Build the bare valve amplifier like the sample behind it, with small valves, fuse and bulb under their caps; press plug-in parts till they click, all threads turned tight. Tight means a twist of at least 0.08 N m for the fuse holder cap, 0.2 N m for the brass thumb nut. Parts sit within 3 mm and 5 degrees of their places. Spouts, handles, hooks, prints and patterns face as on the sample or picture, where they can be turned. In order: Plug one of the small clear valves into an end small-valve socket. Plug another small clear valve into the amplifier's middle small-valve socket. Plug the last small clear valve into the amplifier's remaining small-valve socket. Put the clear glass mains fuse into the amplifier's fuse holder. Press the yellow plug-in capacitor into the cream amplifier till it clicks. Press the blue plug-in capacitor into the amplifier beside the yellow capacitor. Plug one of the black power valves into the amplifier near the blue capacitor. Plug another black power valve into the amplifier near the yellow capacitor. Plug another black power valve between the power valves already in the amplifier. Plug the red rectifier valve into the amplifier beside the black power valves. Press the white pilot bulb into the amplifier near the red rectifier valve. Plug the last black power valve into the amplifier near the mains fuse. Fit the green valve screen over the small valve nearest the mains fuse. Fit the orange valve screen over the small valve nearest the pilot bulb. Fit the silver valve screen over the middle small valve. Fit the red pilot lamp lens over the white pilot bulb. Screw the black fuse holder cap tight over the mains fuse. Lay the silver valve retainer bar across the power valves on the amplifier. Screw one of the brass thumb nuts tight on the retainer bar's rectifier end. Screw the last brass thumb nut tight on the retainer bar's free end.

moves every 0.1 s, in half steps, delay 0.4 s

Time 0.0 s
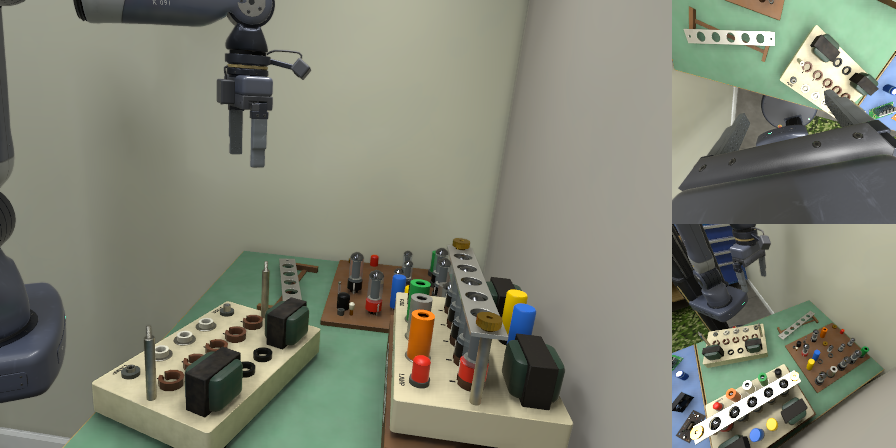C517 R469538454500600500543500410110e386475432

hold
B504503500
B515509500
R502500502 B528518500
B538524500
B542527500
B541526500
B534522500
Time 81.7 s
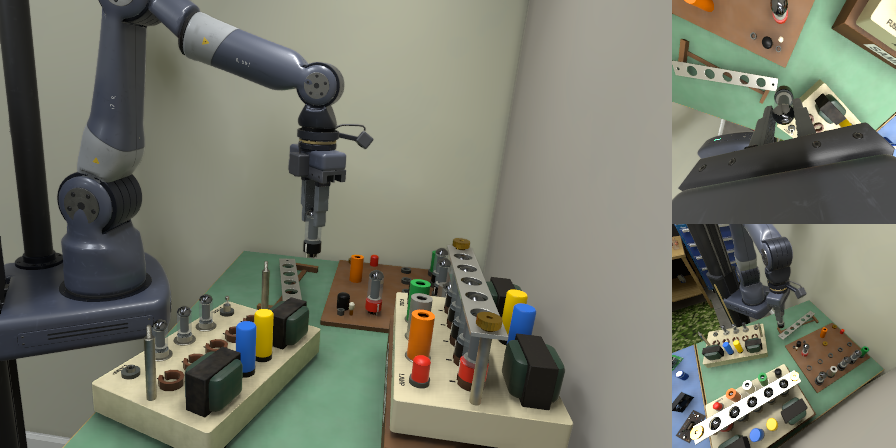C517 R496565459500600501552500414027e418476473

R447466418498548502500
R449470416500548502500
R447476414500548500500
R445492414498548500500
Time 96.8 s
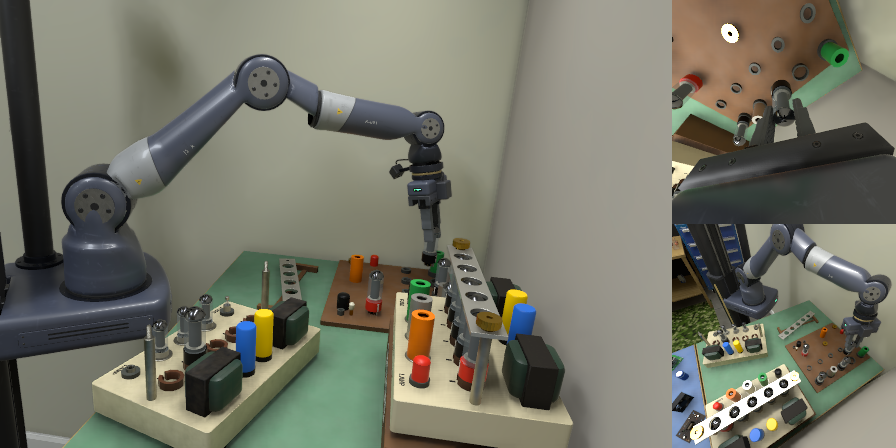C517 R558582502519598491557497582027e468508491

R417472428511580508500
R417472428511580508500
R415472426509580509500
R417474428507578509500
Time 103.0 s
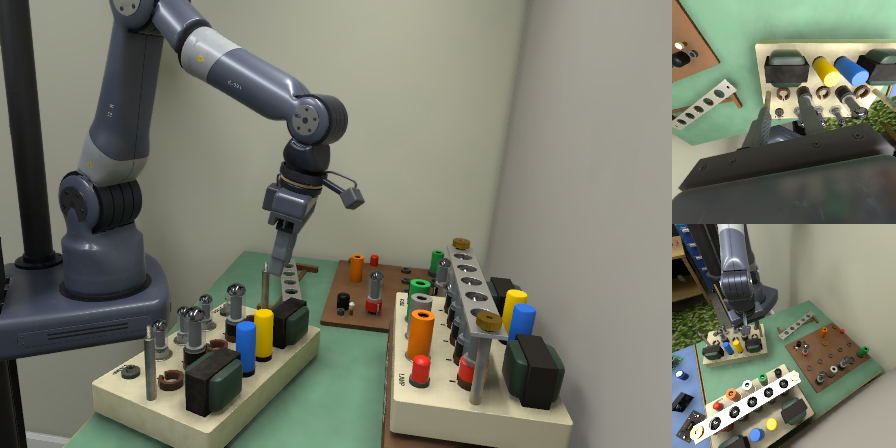C517 R488575432481598505489502401041e428480461

R596502539508438489500
R596504539506436489500
R593504541504436488500
R595502541504436488500
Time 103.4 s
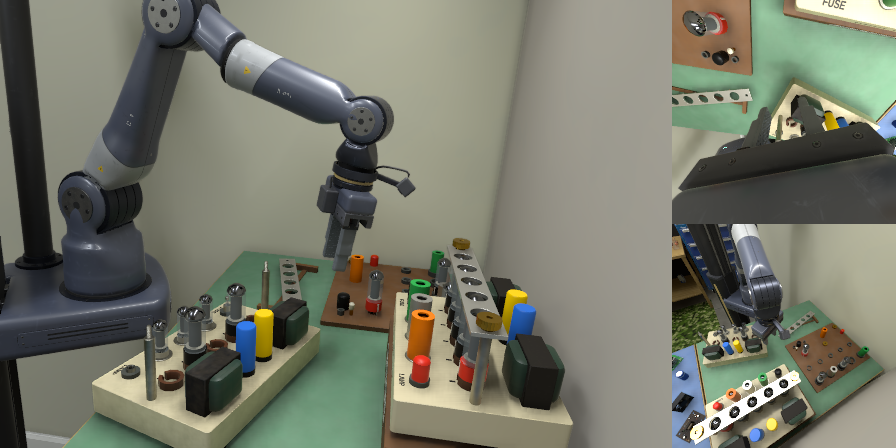C517 R510576442486599503536508407041e440485462

R595504541501436490500
R595506541501436490500
R595512541501442492500
R592518539499454492500
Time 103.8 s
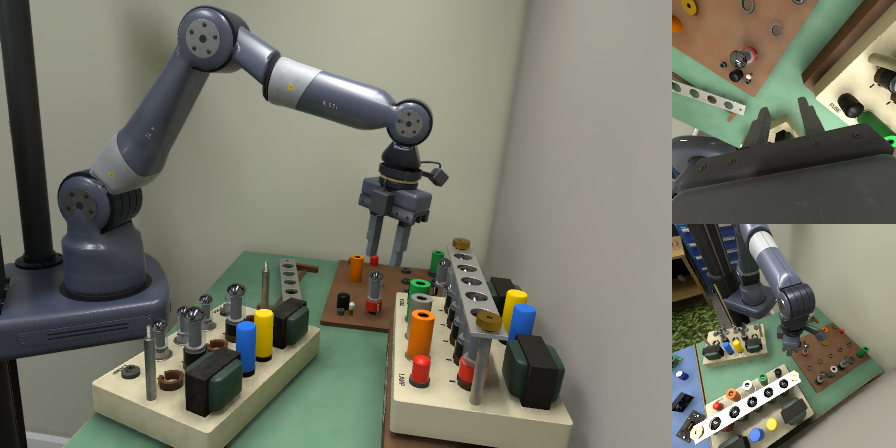C517 R531577451492600502576507435041e453493465

R578526533499468494500
R555532524501482496500
R529528512
R509512505500498498500
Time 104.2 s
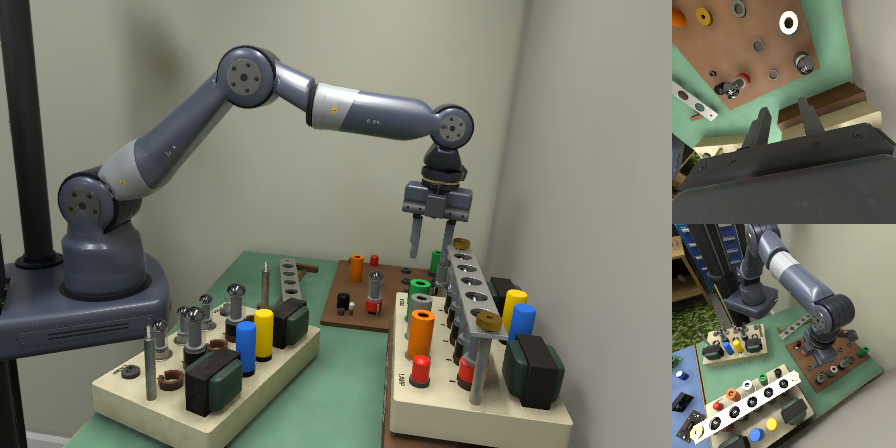C517 R552579460497600500597503475041e467506468

hold
hold
hold
R501516496
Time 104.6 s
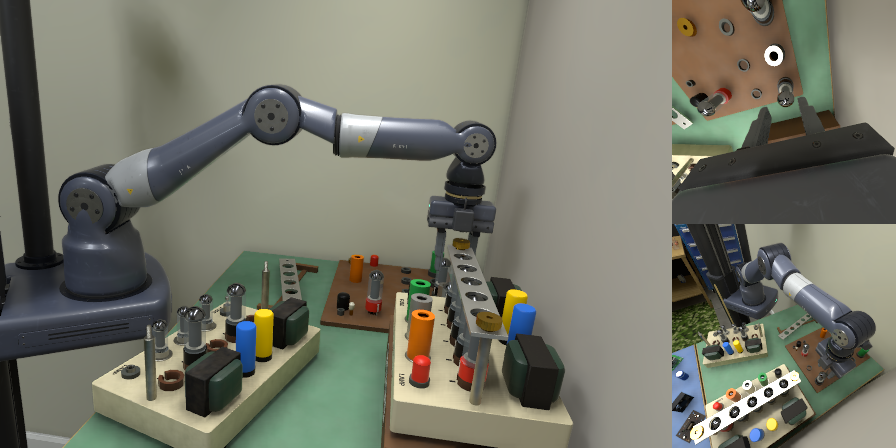C517 R562586464499600500599501487041e477520470

R501532494
R499542496
R498542498
R498538500
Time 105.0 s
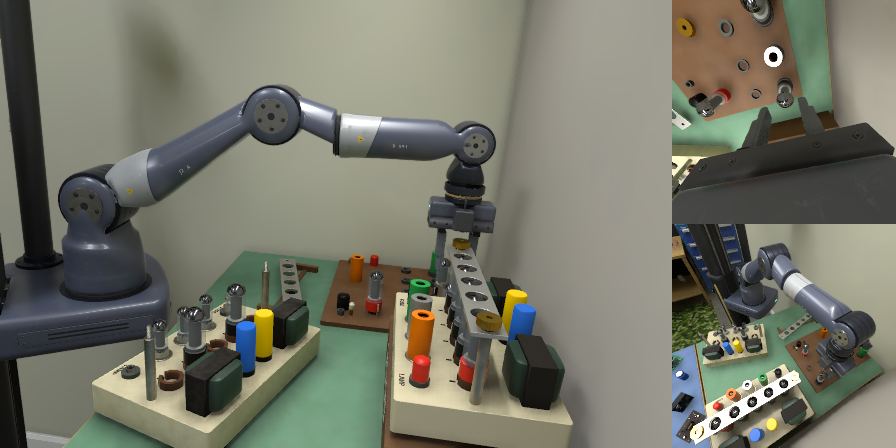C517 R562586464500600500599500487041e477521470

R498530500
R498514500
hold
hold
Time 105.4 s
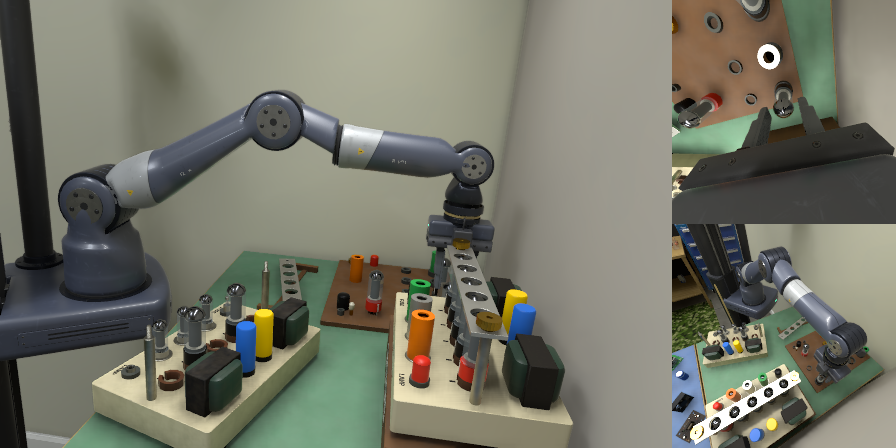C517 R562595464500600500599500487041e478523470

R498498500500500500460
hold
hold
hold
hold
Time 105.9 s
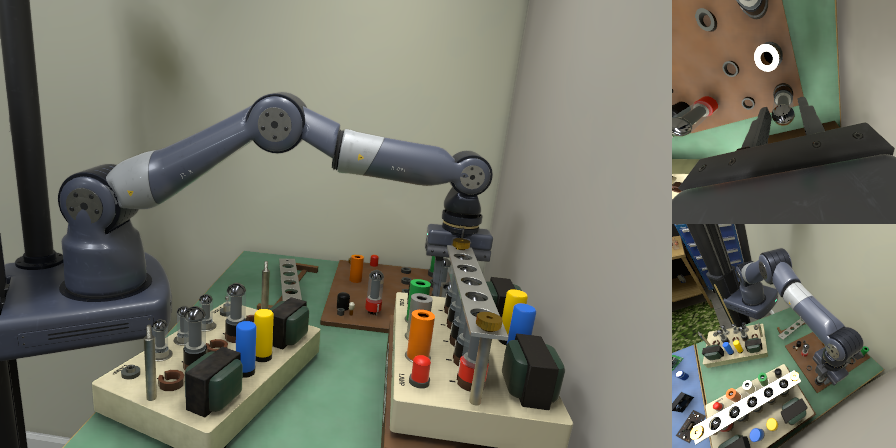C517 R562598464500600500599500487041e479524470

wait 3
R496494499
R496476499
R496454499
R487430494500502500500
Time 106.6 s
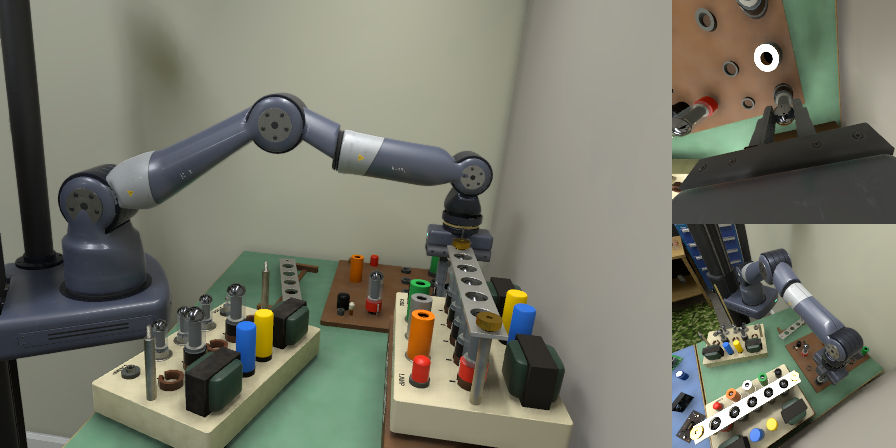C517 R563598464500600500599500487027e479524470

R472414486500504500500
R451412475500510500500
R434426469500516500500
R423436461500522500500
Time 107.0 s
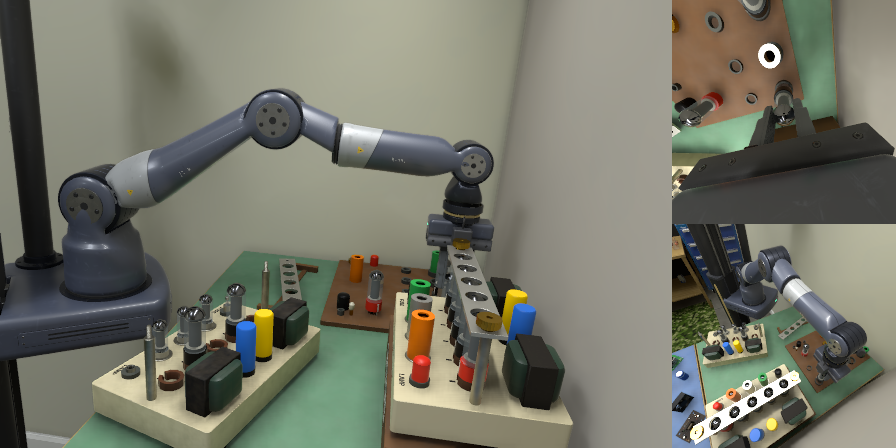C517 R562592463500600500599500487027e478522470

R415446458500526500500
R411456456500528502500
R409462455500530502500
R409466455500530502500
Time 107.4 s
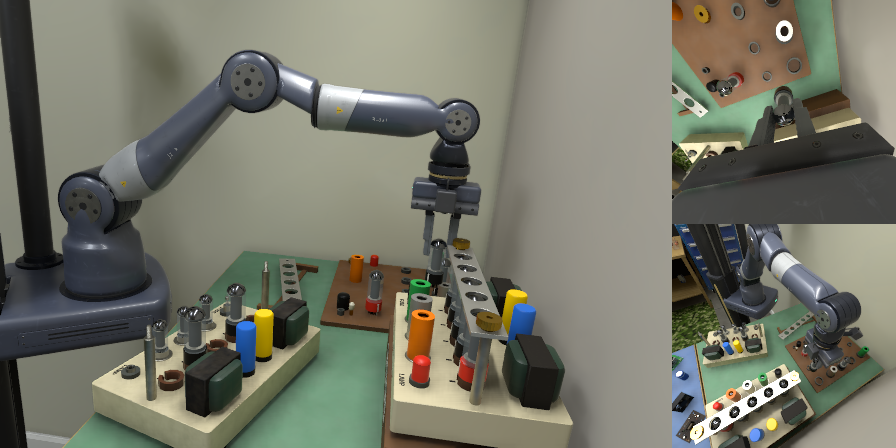C517 R551574458500600500598500478027e468508468

R410466453500530500500
R408466453500532500500
R409468455500532502500
R407468455498530502500
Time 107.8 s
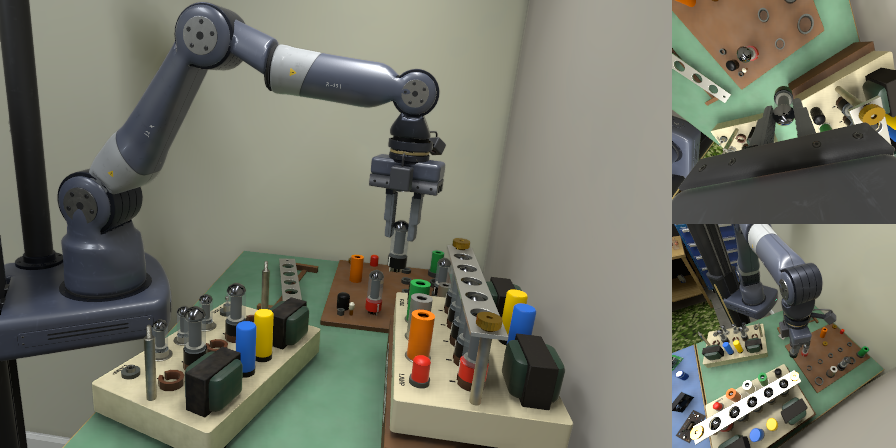C517 R532565448500600500590500457027e452492465

R410468453498530502500
R412468454500530502500
R412470454500530500500
R408476453500530500500
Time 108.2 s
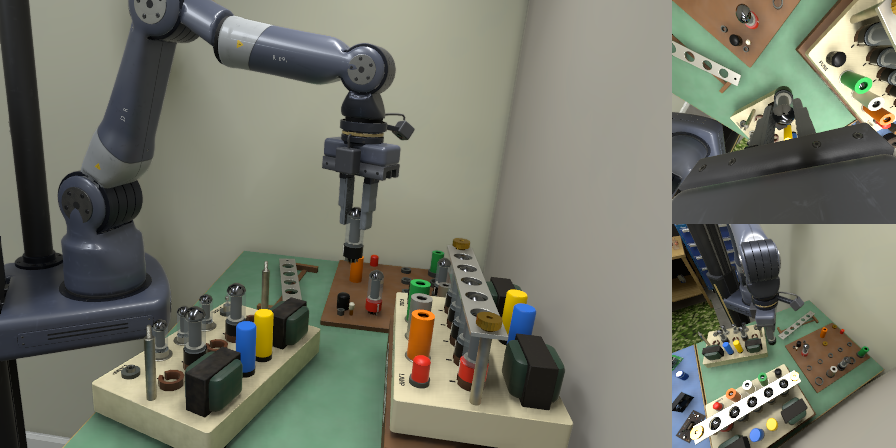C517 R512558437500600500577500437027e435482464

R407488455500530502500
R409510455500532502500
R415532456498530500500
R430558464498526500500
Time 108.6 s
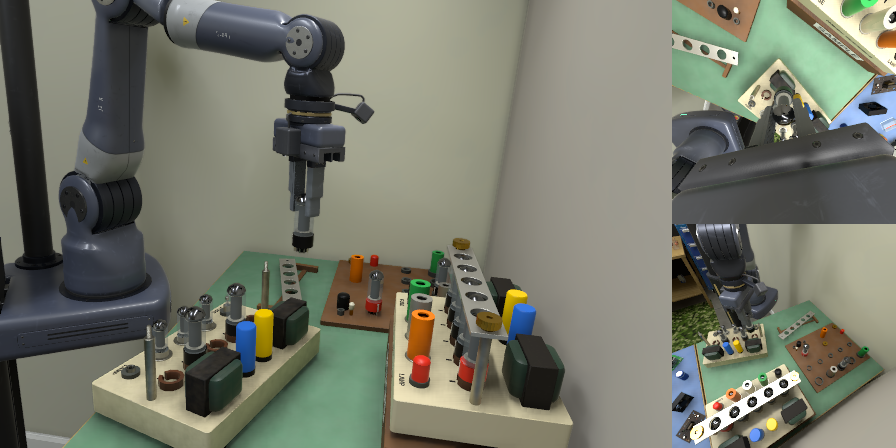C517 R492551427500600500561499421027e419477465

R447580473500524502500
R466594481500518502500
R479596489500512500500
R488582496500506500500
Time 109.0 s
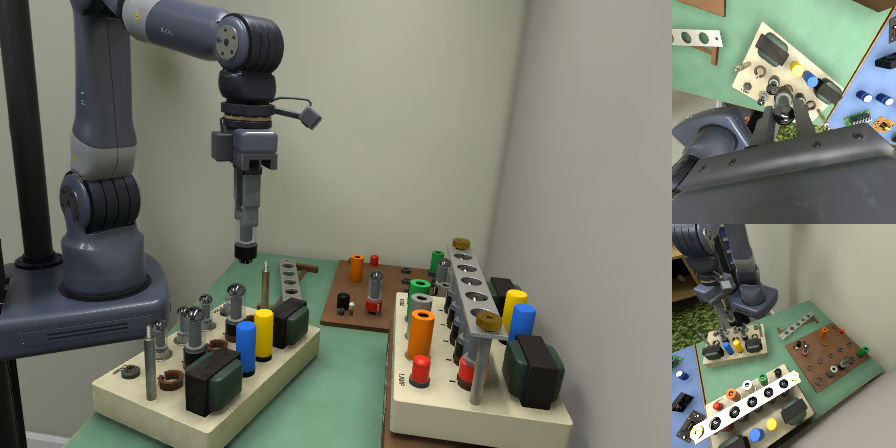C517 R473555417500600499541499409027e408475468

R496562499
R500532500
R500510500498500500500
hold
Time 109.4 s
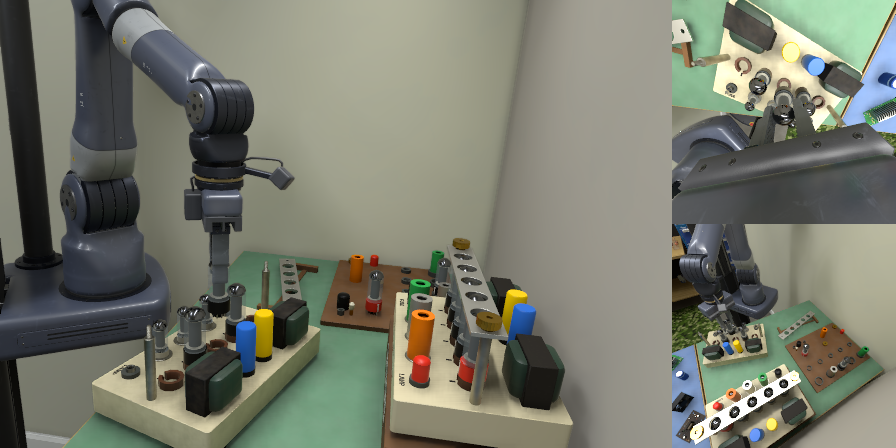C517 R466576413500600500530500404027e410475464

R500498502
hold
hold
hold
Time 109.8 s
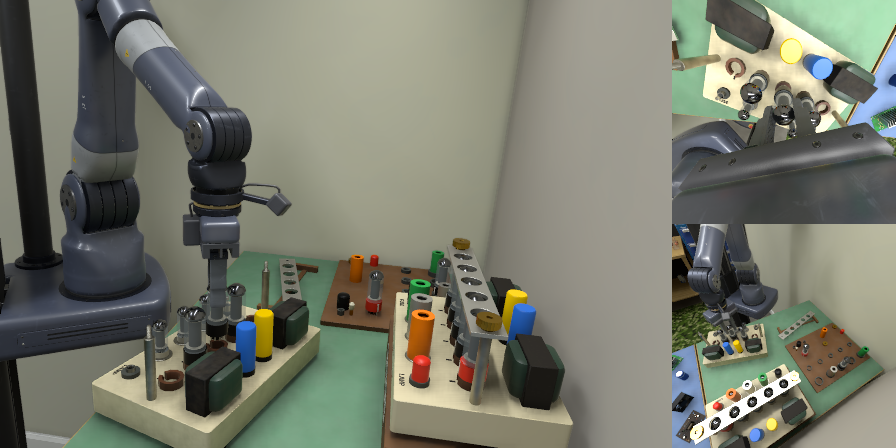C517 R466582413500600499529499404027e414476461

R502500500
hold
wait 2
R498508502
R498518502500502498500
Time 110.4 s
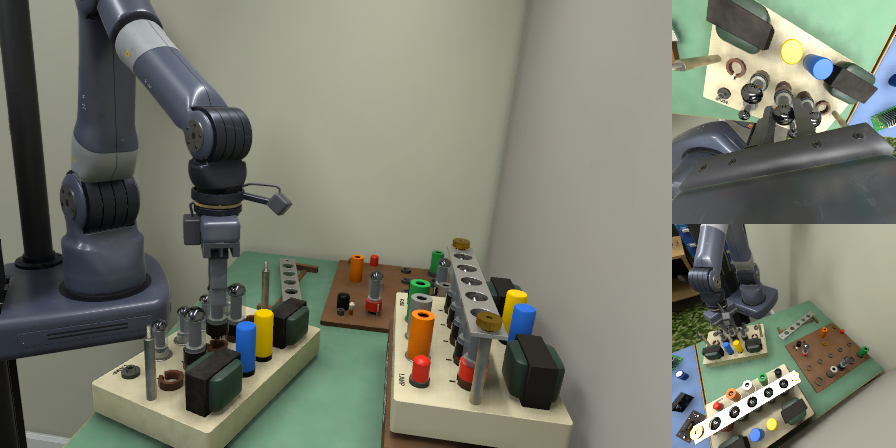C517 R466582413500600499529499404027e413476461

R498522500
R500520500
R500520500
R500520500
R500522502
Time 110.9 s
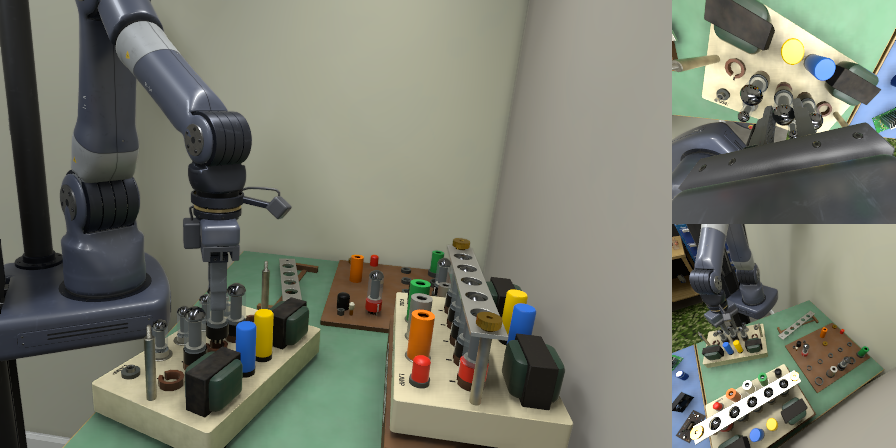C517 R466584414500600499529499404027e414476461

R500530502
hold
hold
R500520502
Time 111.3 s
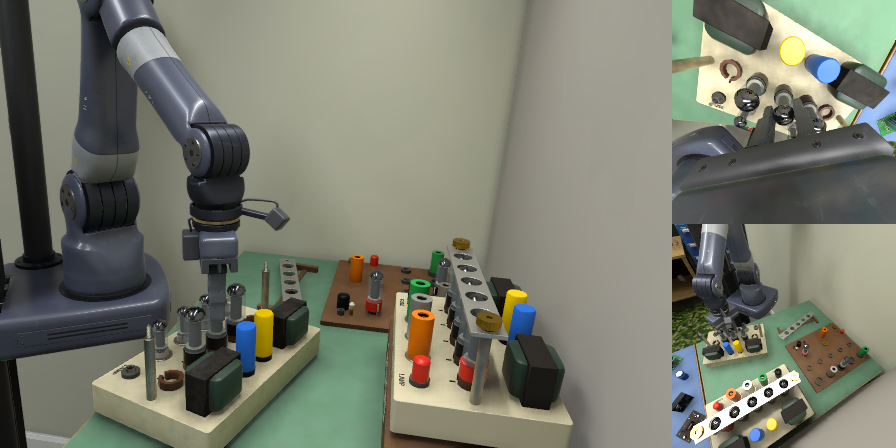C517 R466588413500600499528499404027e416477459

R500510502
R500502500
R500498500
R500496500
hold
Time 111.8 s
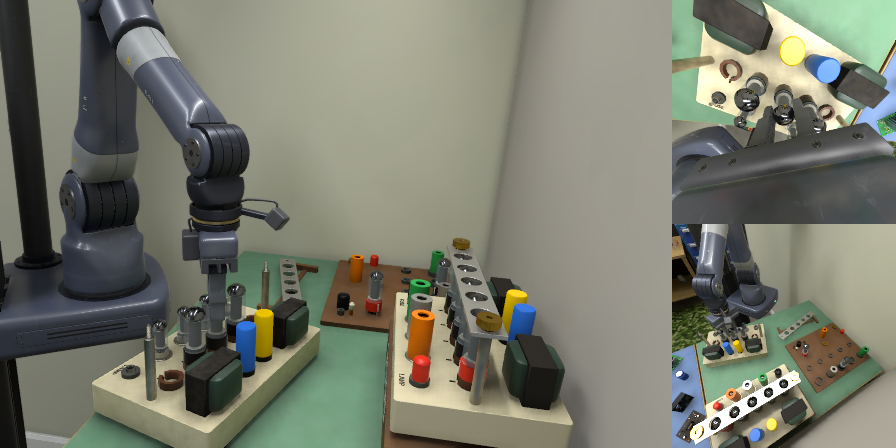C517 R466588413500600499528499404027e416477459

hold
R500496500500500500514
hold
hold
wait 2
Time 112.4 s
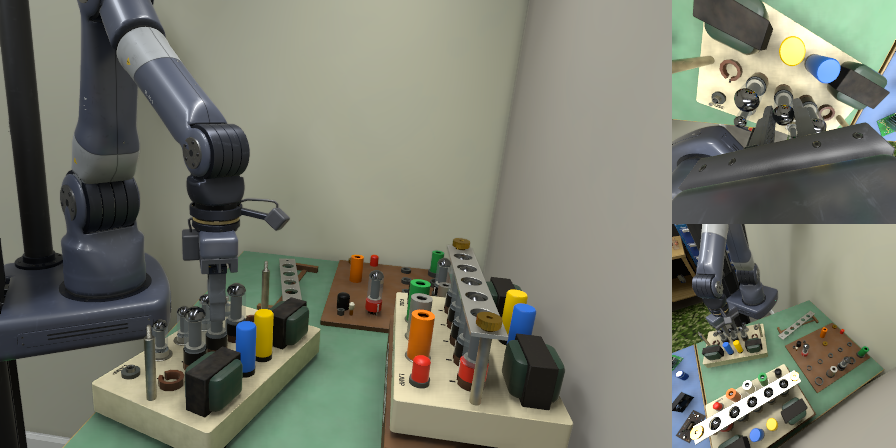C517 R466588413500600499528499404027e416477459

hold
R500486502
R500460502
R511444512500496500500
R530444528500488500500
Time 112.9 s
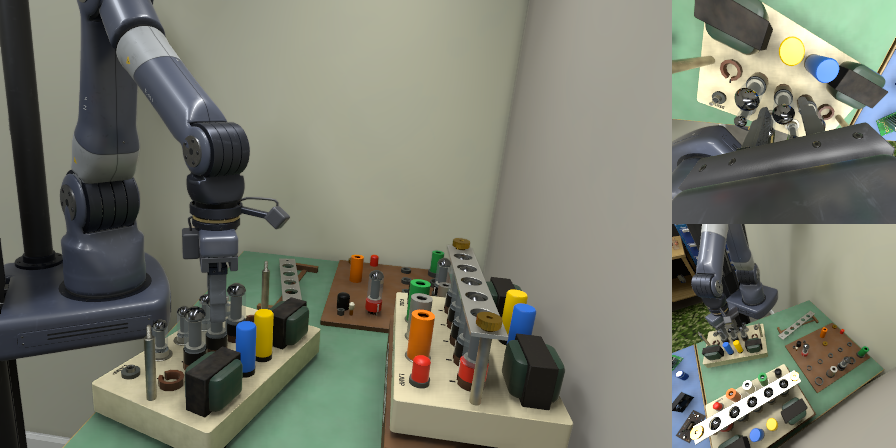C517 R466587413500600499528499404041e415477460

R550458547500470502500
R568474562500444502500
R573490569502424500500
R571498568502410500500
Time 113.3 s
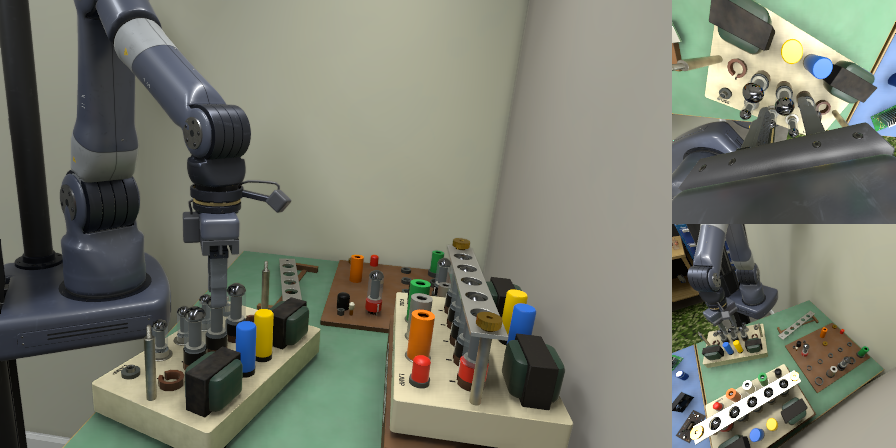C517 R466580414500600499530499404041e412476463

R570504566502406500500
R568506564500406500500
R568506564500406500500
R568506564502408500500
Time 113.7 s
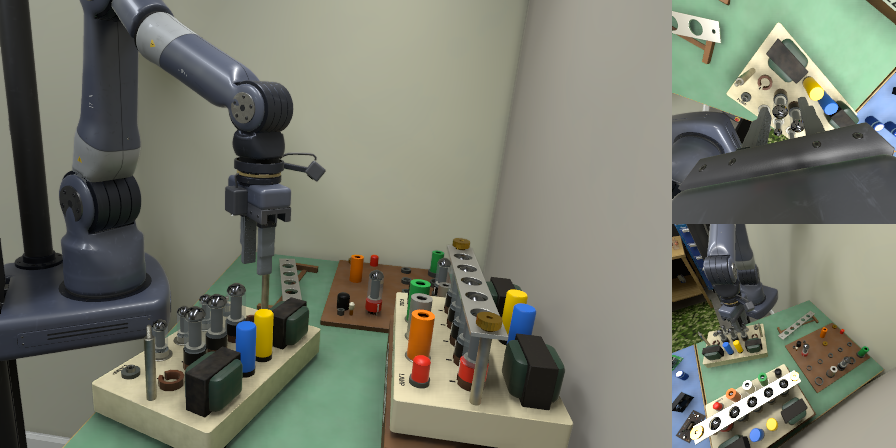C517 R480573427500600499563499422041e415476466

R568506564502408498500
R568506564502408498500
R570508566500406500500
R568510564500406500500
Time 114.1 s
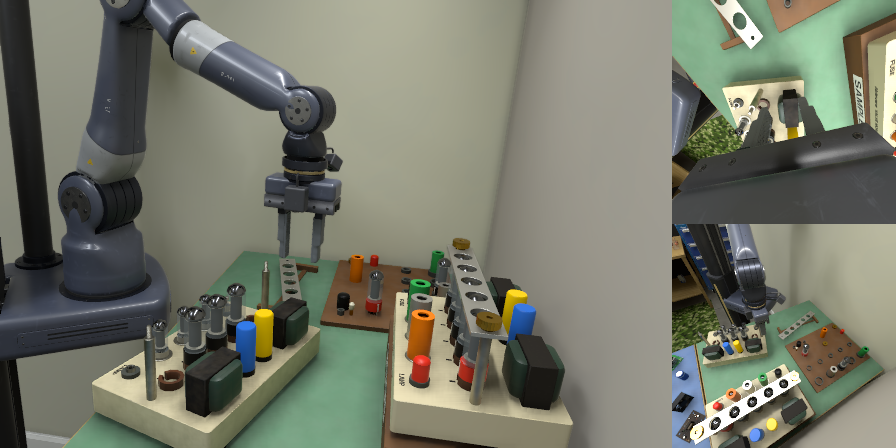C517 R495575442499600499599500484041e423478467

R570514566502410498500
R572520566502420498500
R564530561500438500500
R544538544500464500500
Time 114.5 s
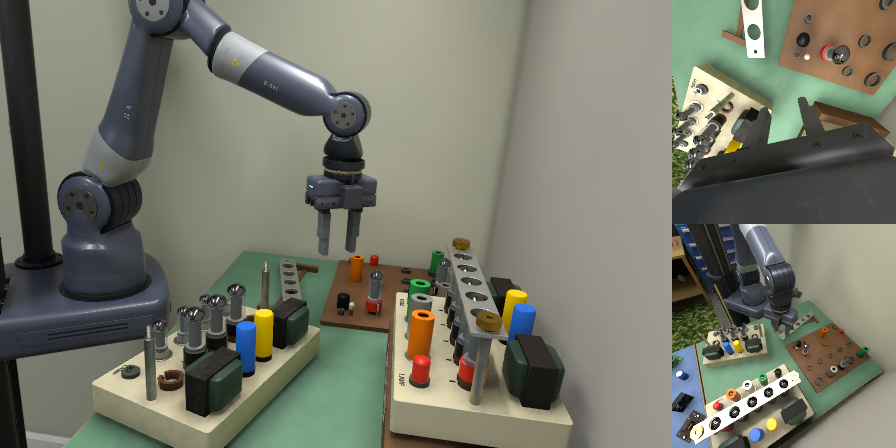C517 R511576456499600499586501552041e434482469

R525532524500484498500
R509514507
hold
hold
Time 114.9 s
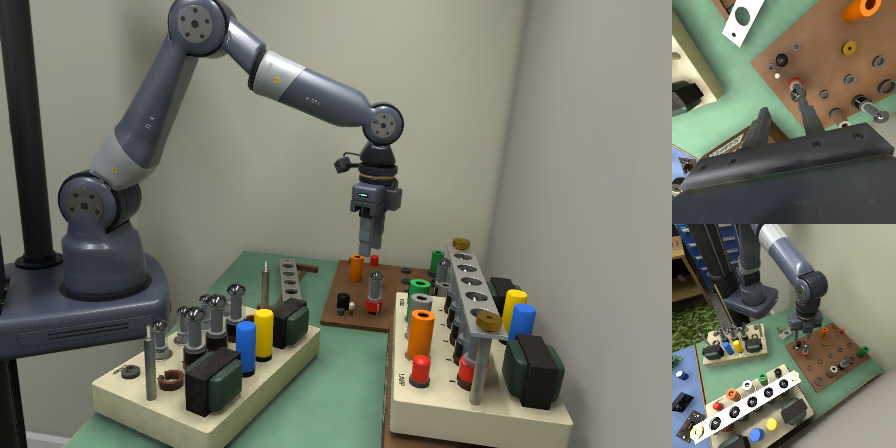C517 R526581470499600500542501591041e447488474

hold
hold
hold
R496498497
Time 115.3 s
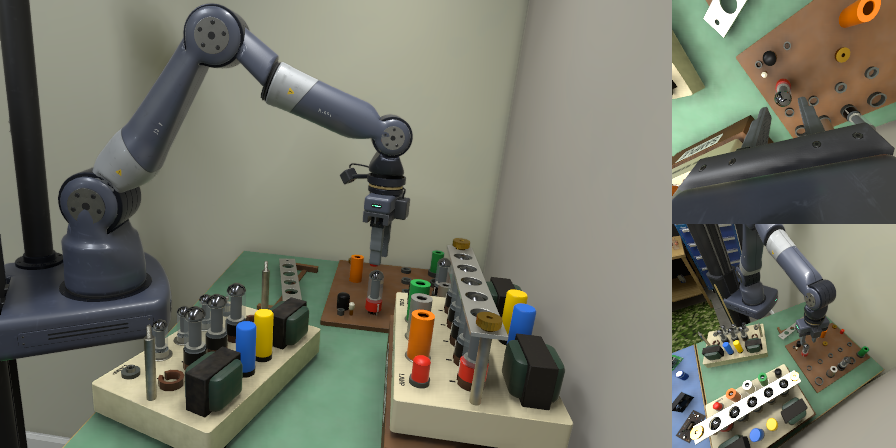C517 R529586474500600500535500594041e451491475

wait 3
R498516500
R498534500
R500544500
R500544500
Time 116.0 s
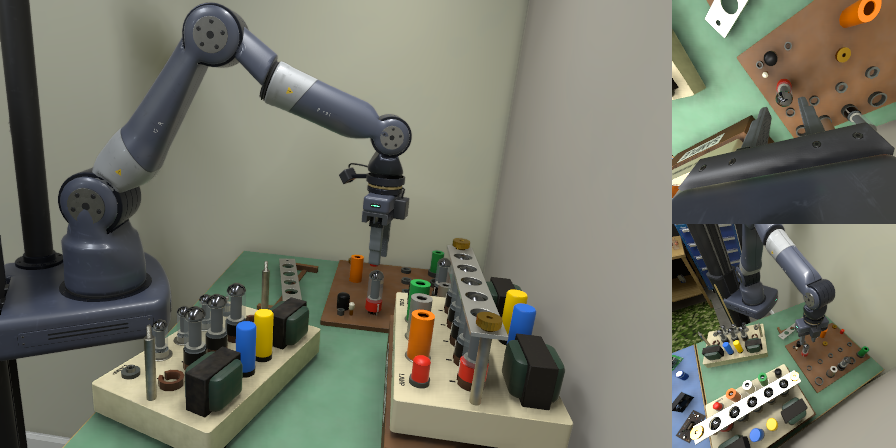C517 R529585473500600500535500594041e451491475

R498538500
R498530500
R498516500
hold
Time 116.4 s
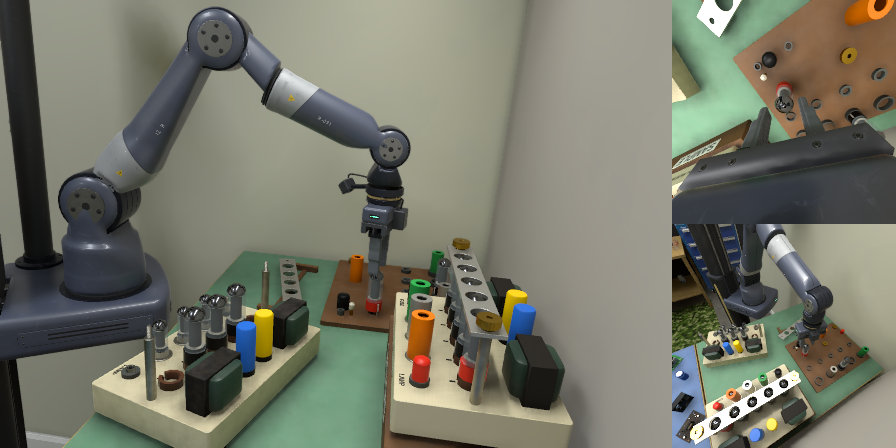C517 R529592473500600500535500594041e453493475

hold
R498498500500500500460
hold
hold
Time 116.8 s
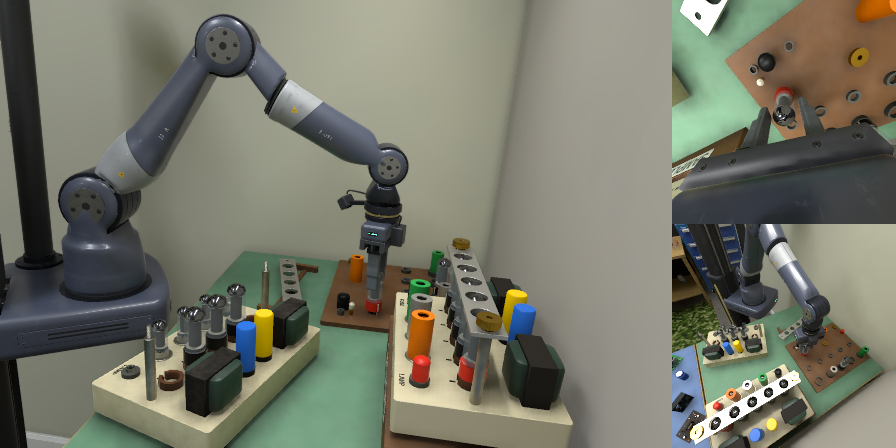C517 R529599473500600500535500594041e456495475

hold
hold
hold
hold
hold
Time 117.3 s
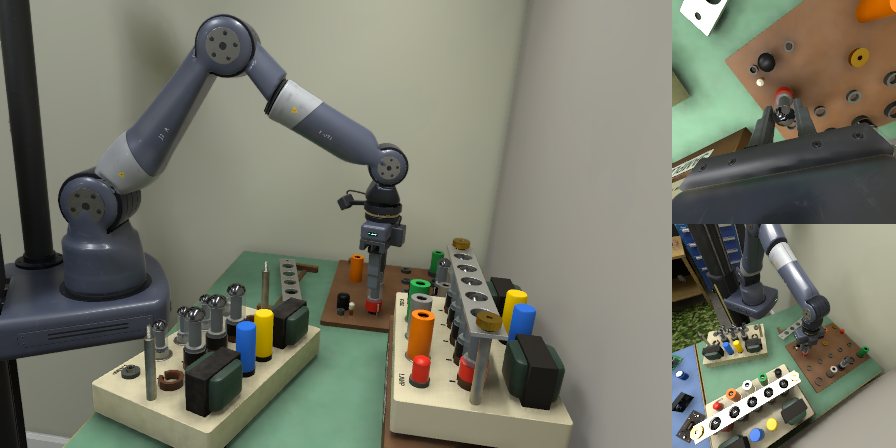C517 R529598473500600500535500594028e456495475

R498496500
R498478500
R495458495
R479446477500504500500
R460440456502510500500
R444444440502524500500
R435450430500540500500
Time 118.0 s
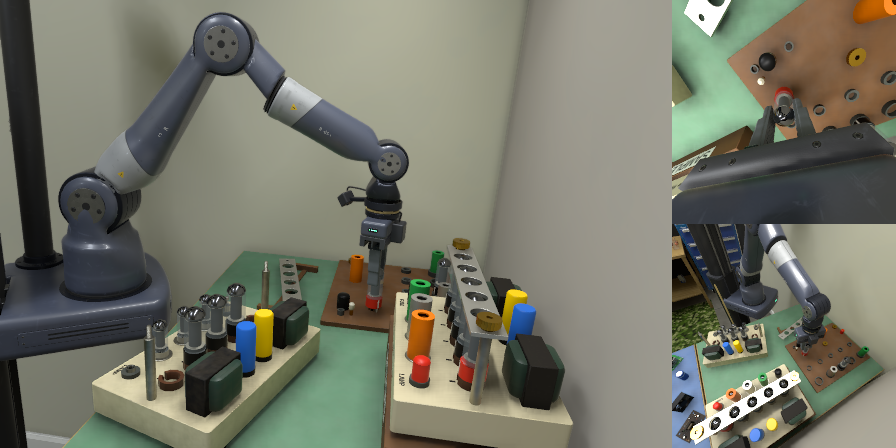C517 R529595473500600500535500594027e455494475

R431456426500556500500
R429456426500568502500
R430458424500574502500
R431462426498576502500
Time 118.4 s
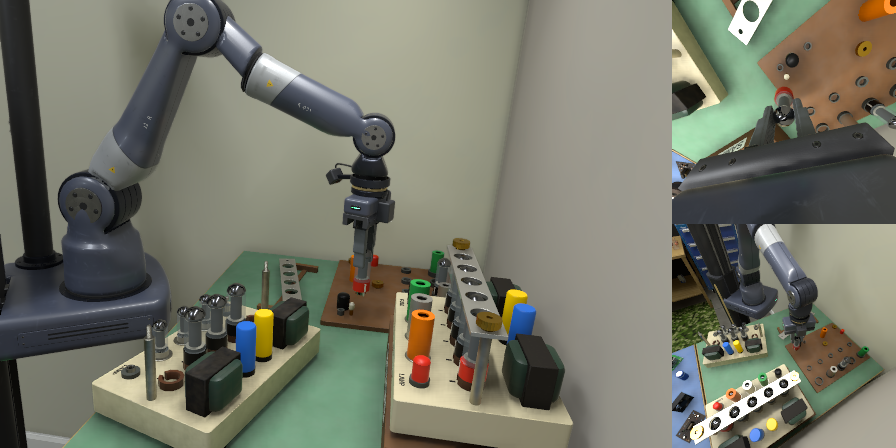C517 R519583463500600501548499588027e445487471

R429462426500578502500
R431462426500576500500
R433462426498576500500
R431460426500576502500
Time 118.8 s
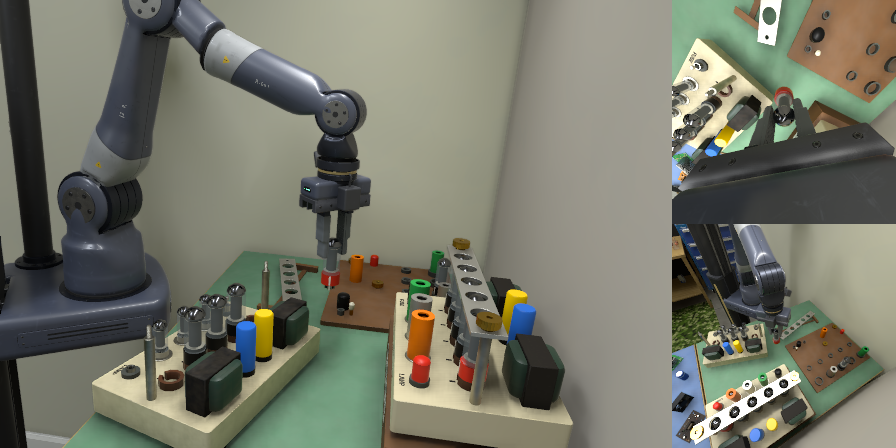C517 R504574446500600501585499553027e431480467

R432460424500576502500
R434462424500576502500
R432464424500578502500
R430468424500578502500
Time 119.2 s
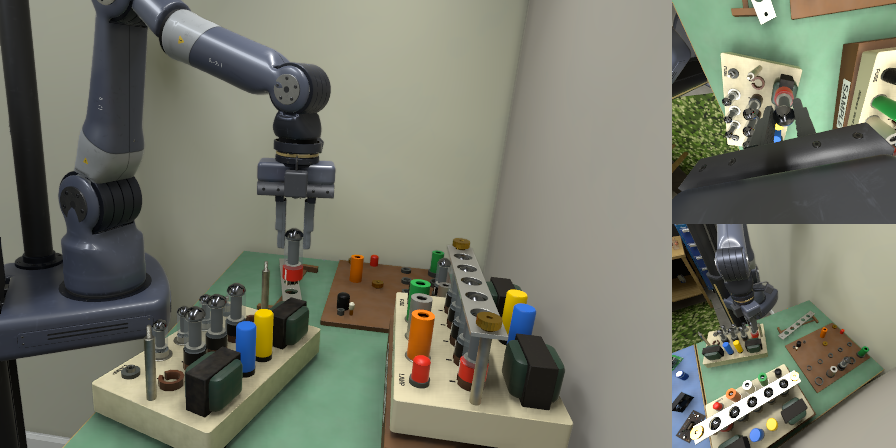C517 R489566430501600500600499496027e419477466

R430480422498576500500
R430496422498574500500
R437526429500566502500
R448558440500554502500
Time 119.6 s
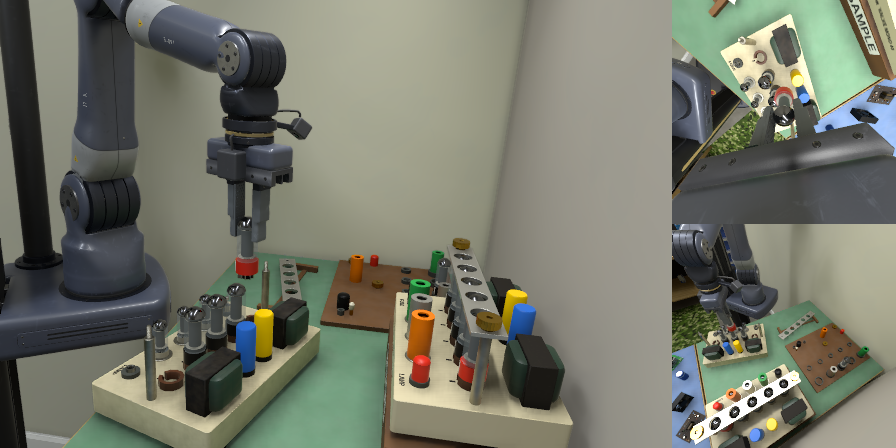C517 R474558413500600501581500442027e411475465

R465584459500536502500
R479596477500520500500
R491588491498510500500
R498566500
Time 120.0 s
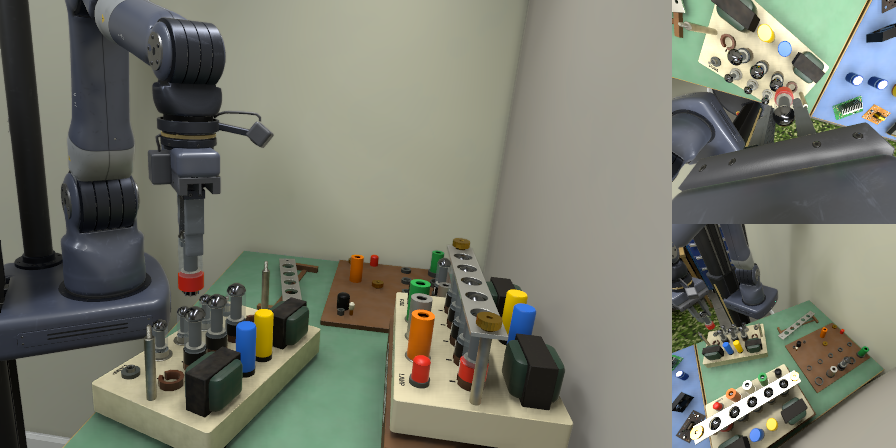C517 R459560397500600501540501408027e409475462

R500534502
R500512502
hold
hold
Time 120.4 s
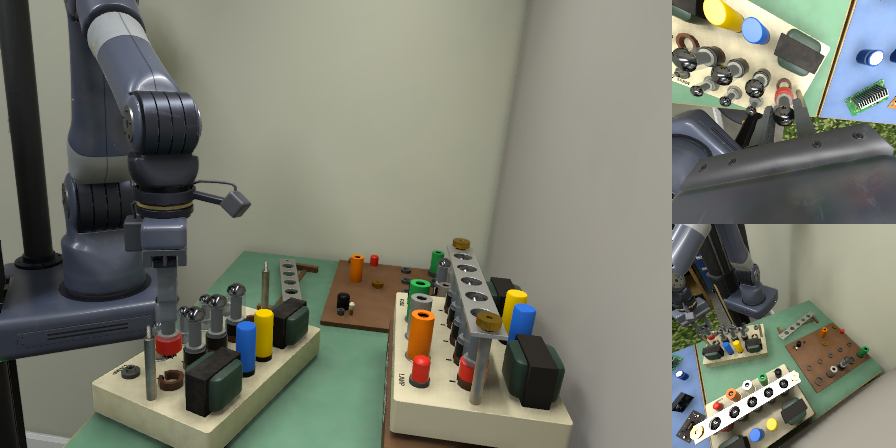C517 R455579392500600500526500403027e413478454

hold
hold
R502498502
R504498503
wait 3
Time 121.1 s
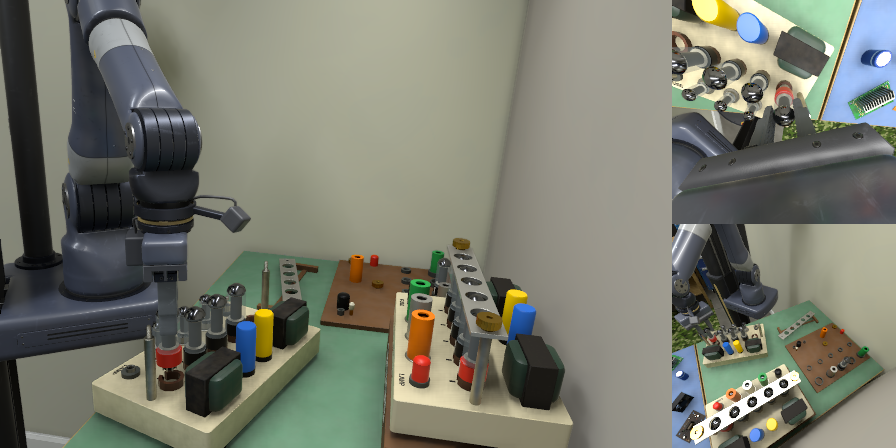C517 R455582392500600500526500404027e414478452

R500510500
R500520498
R500522498
R500520500
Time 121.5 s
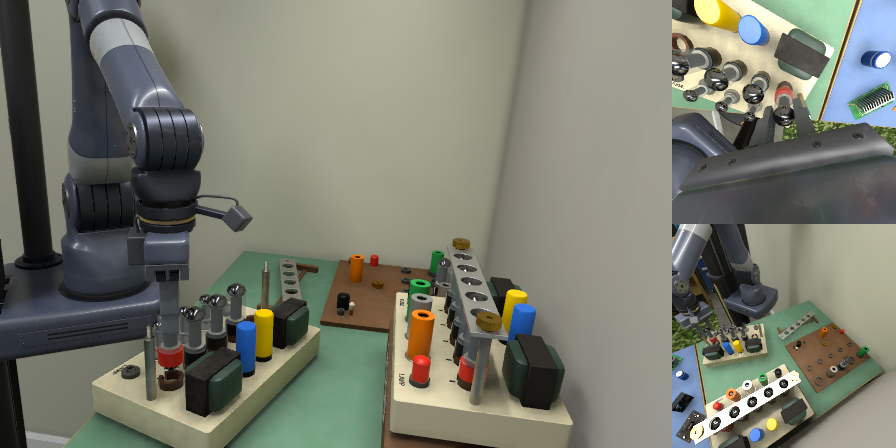C517 R456582392500600500526500404027e414478452

R500522502
R500522502
R500522502
R500530502
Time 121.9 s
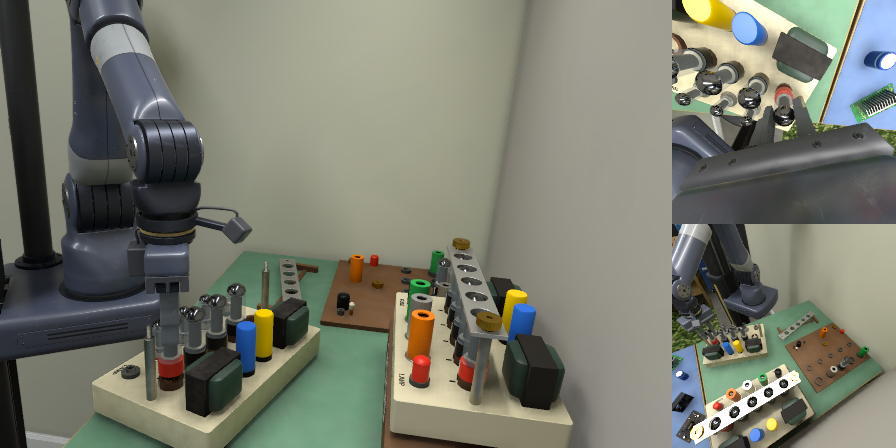C517 R456586392500600500526500404027e415479450

R500532502
hold
hold
R500520502
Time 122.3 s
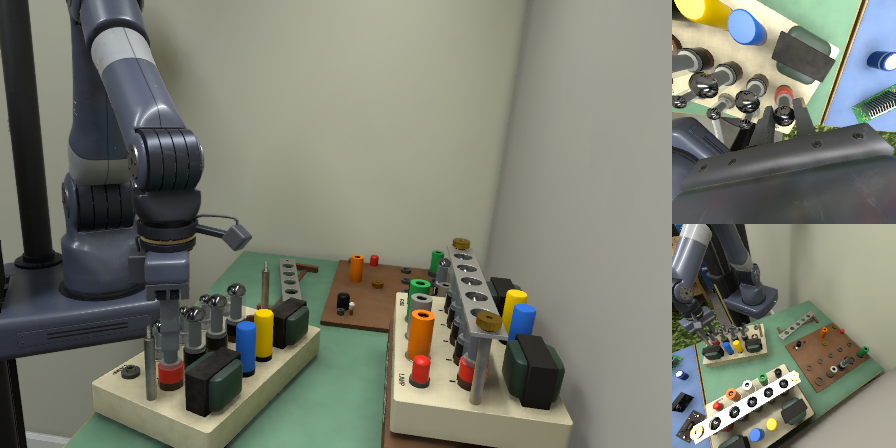C517 R456588392500600500526500404027e416479449

R500510502
R500504502
R500498502
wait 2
R500498502502500500510
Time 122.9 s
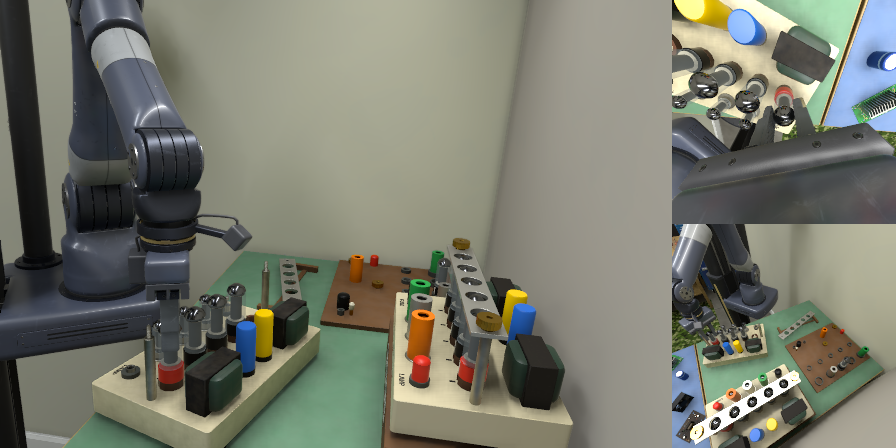C517 R456588392500600500526500404027e416480449

hold
R500498500
hold
hold
hold
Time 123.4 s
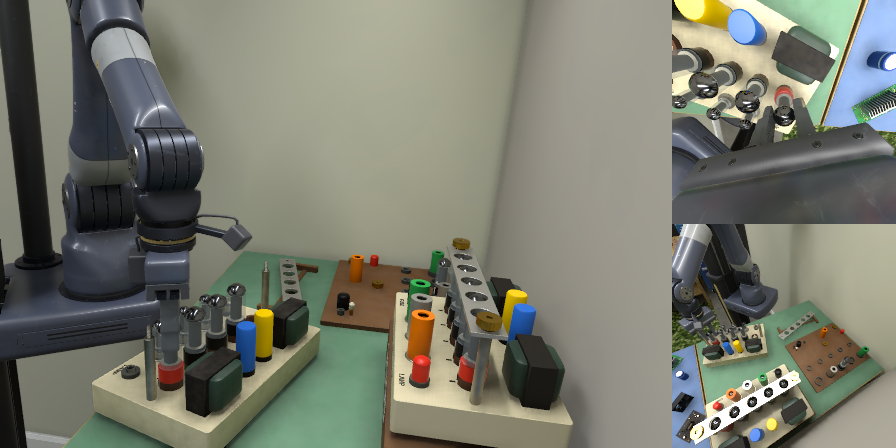C517 R456588392500600500526500404032e416480449

R500494502
R500472502
R502448502
R509434509
R517436523
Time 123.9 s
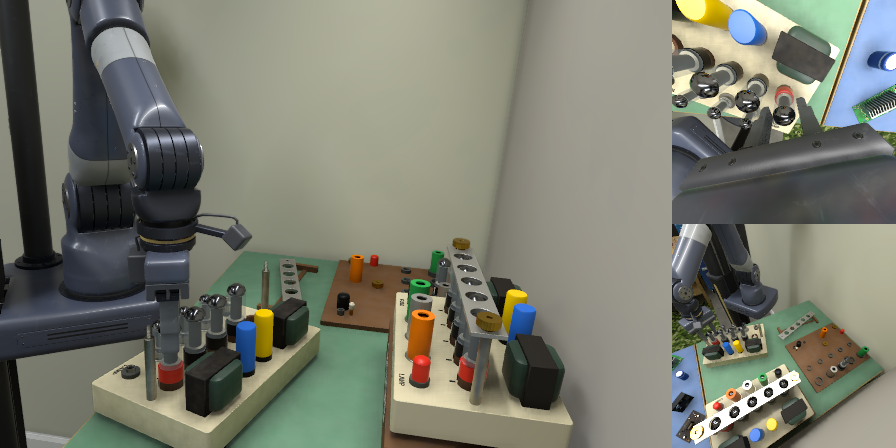C517 R456588392500600501526501404037e416480449

R538460548500506500500
R557488572500516500500
R567508584500526500500
R567518586500532500500
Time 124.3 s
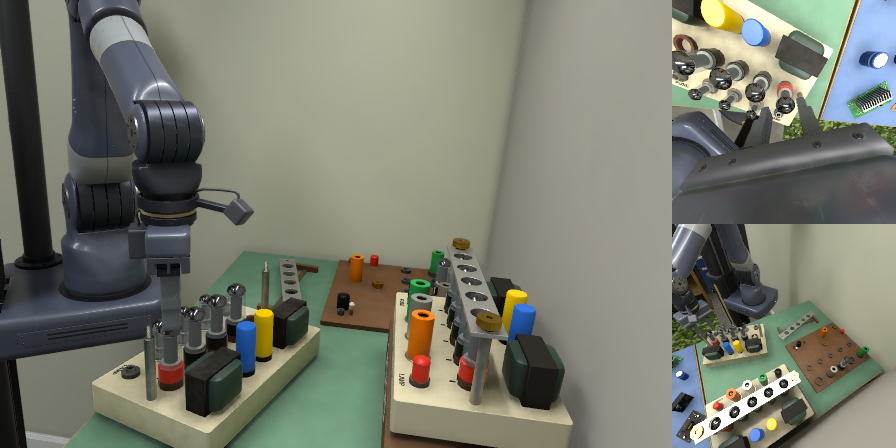C517 R456578393500600501526501404037e413478454

R565522584500536500500
R565526582500538500500
R565528582502538498500
R565528582502540498500
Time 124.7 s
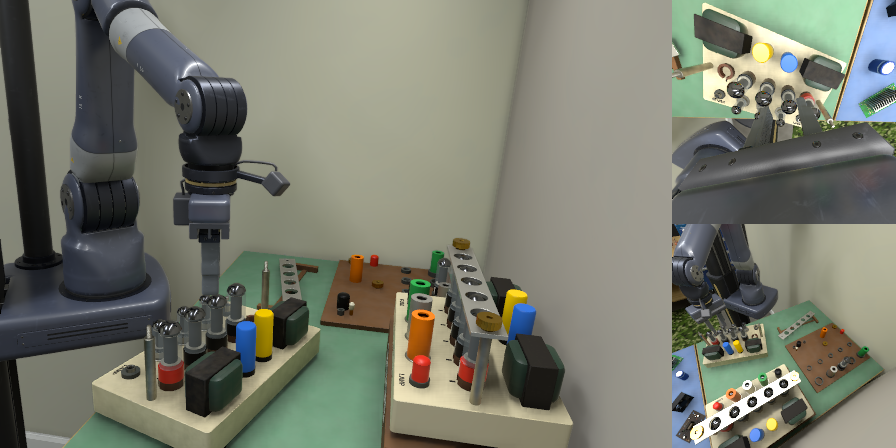C517 R468573407500600500515500401037e413476460

R567528582500540498500
R567528582500538498500
R565528582500538498500
R565528582500540498500
